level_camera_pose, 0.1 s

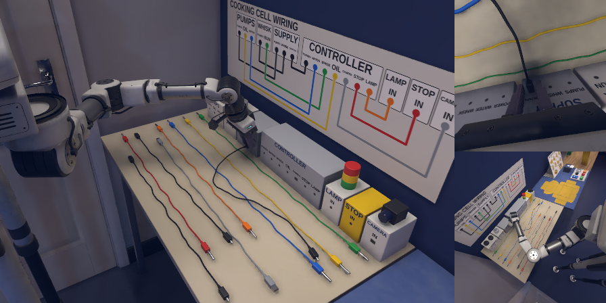R 70 657 1033, 30 94 19, -52 -1 86, 24. Base. Camera 715, 0 56 83, 100 0 0
R518664508530594519448499586024 B500500500

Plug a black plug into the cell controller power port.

R516657505530594518451499587024
